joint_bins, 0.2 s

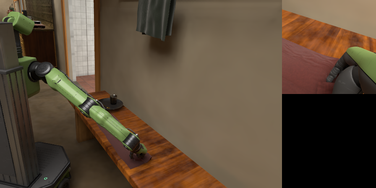R joints -48 62 13 67 110, 20 -722 22, 19 31 -93, 73 -68 -8, 15, tips 15 26 124, 15 67 126, 6 43 74, -10 40 66. Torso joints 353. Camera -913 -887 796, 92 15 -37, 19 -98 7

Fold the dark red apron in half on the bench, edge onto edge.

133 126 122 132 125 20 127 128 128 127 128 128 128 128 128 128 129 129 128
